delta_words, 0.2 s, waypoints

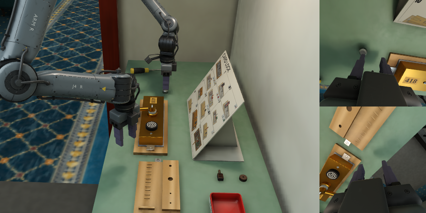R -100 716 906, 0 100 0, -66 0 -75, 50. L 46 784 1407, 0 100 0, -4 0 -100, 43. Base. Camera 849, 1 54 84, 100 -2 0

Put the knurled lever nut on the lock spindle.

R right 0 tipaway 0 L right 6 down 12 away 34 ccw 1 B501500500
